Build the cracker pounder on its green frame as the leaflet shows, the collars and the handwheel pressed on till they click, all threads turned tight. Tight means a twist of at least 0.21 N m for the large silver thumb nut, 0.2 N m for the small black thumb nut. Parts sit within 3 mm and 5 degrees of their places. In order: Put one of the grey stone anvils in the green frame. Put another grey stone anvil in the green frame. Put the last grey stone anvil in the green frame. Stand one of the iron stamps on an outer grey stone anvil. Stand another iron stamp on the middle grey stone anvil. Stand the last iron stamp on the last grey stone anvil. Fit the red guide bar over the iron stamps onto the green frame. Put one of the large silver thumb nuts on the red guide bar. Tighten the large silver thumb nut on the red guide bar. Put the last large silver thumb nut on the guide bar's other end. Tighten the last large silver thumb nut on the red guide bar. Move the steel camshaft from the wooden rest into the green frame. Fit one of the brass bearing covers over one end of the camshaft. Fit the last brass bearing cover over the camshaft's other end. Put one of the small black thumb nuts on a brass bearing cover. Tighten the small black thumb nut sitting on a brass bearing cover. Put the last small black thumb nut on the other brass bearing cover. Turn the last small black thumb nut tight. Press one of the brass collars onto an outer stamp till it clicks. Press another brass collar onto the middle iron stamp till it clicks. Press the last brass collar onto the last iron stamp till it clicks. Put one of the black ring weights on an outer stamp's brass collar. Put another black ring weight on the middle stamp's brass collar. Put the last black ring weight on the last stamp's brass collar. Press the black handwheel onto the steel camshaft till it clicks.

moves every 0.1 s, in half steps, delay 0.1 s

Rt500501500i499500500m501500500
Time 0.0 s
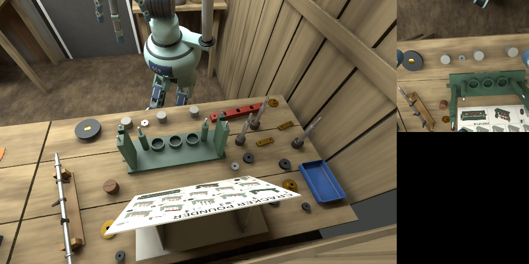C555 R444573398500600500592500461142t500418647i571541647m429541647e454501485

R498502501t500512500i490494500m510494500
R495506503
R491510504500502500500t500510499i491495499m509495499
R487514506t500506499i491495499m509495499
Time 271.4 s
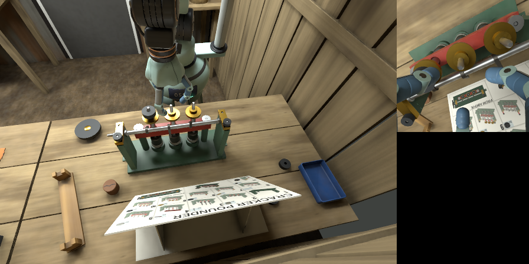C555 R487600344499600500562501421061t500461646i533519646m467519646e486504424

R603514469499556498500
R600516468499558498500
R600518468498560496500
R595518468496560497500
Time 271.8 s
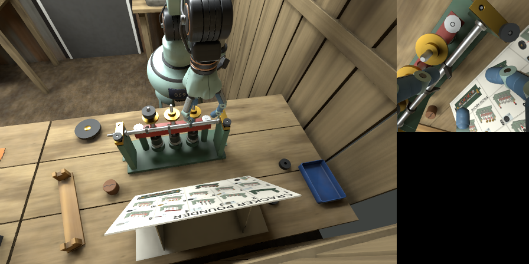C555 R509603337499600500524500403062t500461646i533519646m467519646e491507415

R594520469497562499500
R594524470499562498500
R592528469498562496500
R592530469496562497500
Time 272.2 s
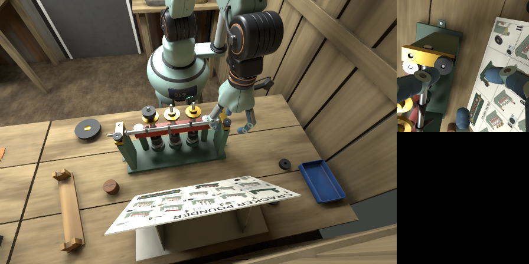C555 R527607332499600499483499401062t500461646i534519646m467519646e496511407

R590532470496562497500
R590536470498562496500
R588542467498562496500
R585546464496560497500
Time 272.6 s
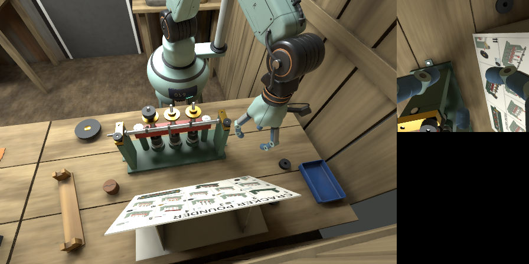C555 R546613325499600498440498420062t500461646i534519646m467519646e506519397

R581552461496558497500
R574560456496558497500
R562570448498558496500
R548578444498556496500
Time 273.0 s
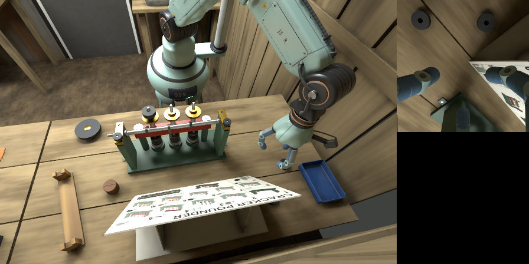C555 R564624317499600496411497454062t500461646i534519646m467519646e519533387

R531588441496552497500
R515596439496550497500
R501602442496546497500
R491600449496538497500
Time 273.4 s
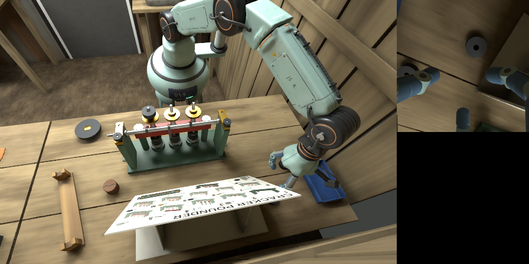C555 R572642305499600496400498493062t500461646i534519646m467519646e527553376

R489580463497528499500
R491556477497518499500
R495528489
hold
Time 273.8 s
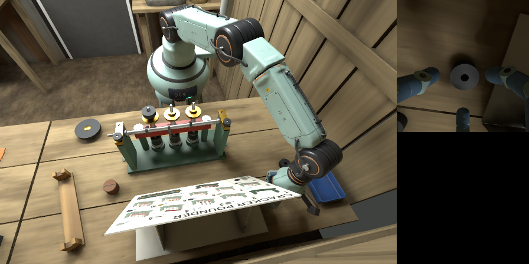C555 R570659297498600495401499515062t500461646i534519646m467519646e528568370

hold
hold
R497514499t500504500i496498500m504498500
R497526499501500497500
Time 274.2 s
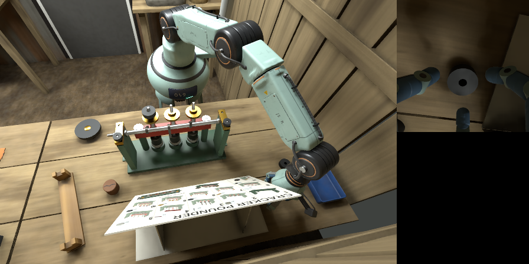C555 R570661296499600495401499516062t500461646i534519646m467519646e528569370

R497526499t500504500i496498500m504498500
R500520500t500504500i496498500m504498500
Rt500504500i496498500m504498500
Rt500504500i496498500m504498500
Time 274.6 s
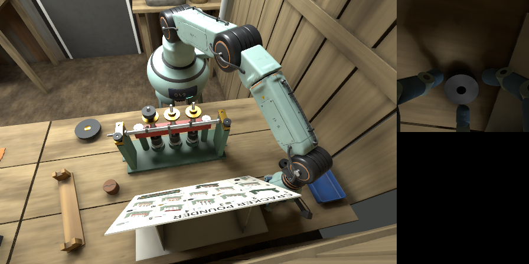C555 R570666296500600495401500516051t500466646i529517646m471517646e528571369

R500500500t500504500i496498500m504497500
Rt500504500i496498500m504497500
Rt500504500i496498500m504498500
Rt500504500i496497500m504498500
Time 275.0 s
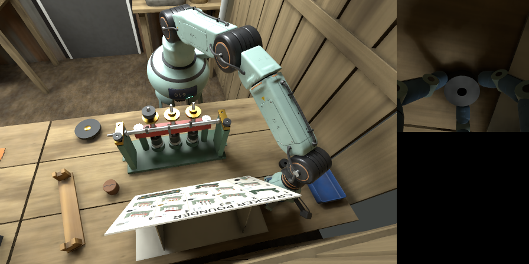C555 R570666296500600495401501516040t500472646i524514646m476514646e528572369

Rt500499500i500499500m501500500
R501496502t500507497i490494495m510494495
R503482505t500516494i480488490m520488490
R505462515t500522490i474485485m525485485
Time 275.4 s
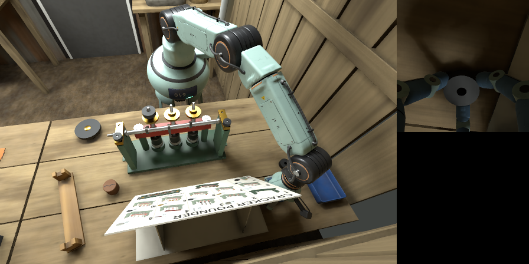C555 R570665297500600495401501516035t500474646i522512646m479512646e528570369

R506446546i475486486
R506436577
R499428596t500520491
R491422602501500502500
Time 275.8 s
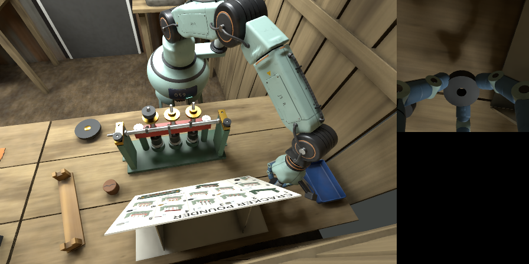C555 R571654308500600494401501516034t500474646i521513646m479513646e527556375

R470416590
R450410572
R437404559
R430402549
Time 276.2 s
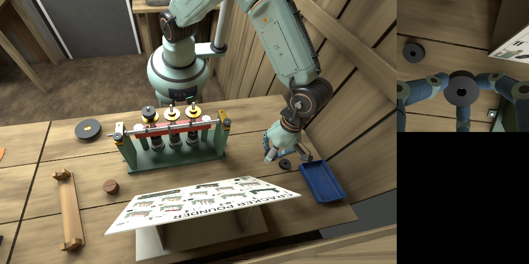C555 R563635326500600494401501515034t500474646i521513646m479513646e520532389

R424406541
R417408540
R410414539
R403422538
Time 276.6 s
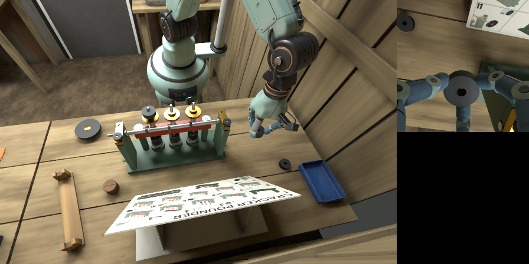C555 R544613337500600494401501515034t500474646i521513646m479513646e502512407

R397434536m523484486
R390448535
R380460531
R377472526
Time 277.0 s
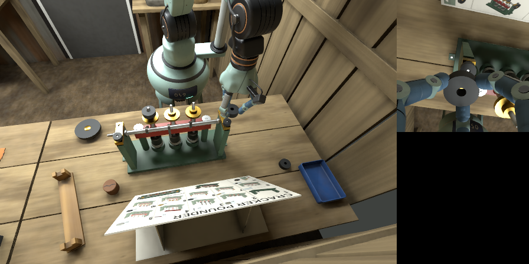C555 R520601344500600494401501515034t500474646i521513646m479512646e490505422

R377484521
R374492518
R378500514
R390506511
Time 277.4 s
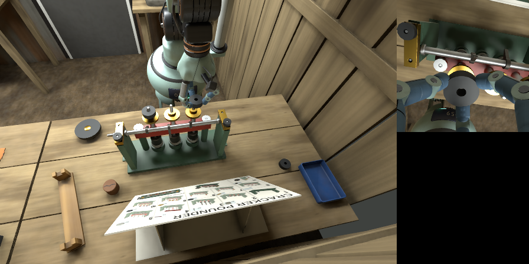C555 R497599348500600495401501515034t500474646i521513646m479512646e486502430

R419512508
R449514504
R474510501i477485486
hold
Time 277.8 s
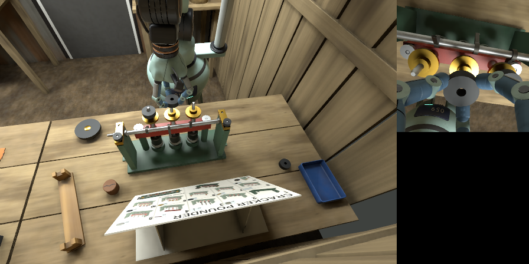C555 R481602350500600495401501516034t500474646i521512646m479512646e486502432

R498500501
hold
hold
R499500498501500497500
R499502498
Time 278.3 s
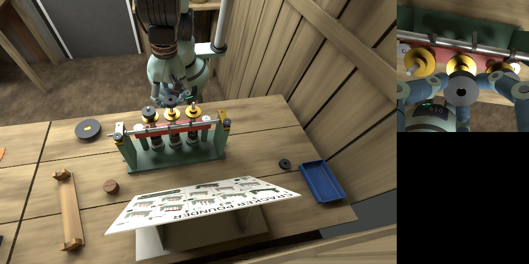C555 R481602350499600495401500516034t500474646i521512646m479512646e486502432

R499506498
R500506500502500499500
R500508500
R498508501
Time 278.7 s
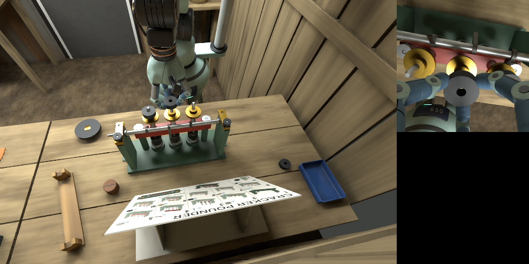C555 R481603350501600496401501515034t500474646i521512646m479512646e485502430

R498508501
R500508500
R500510500
R500510500
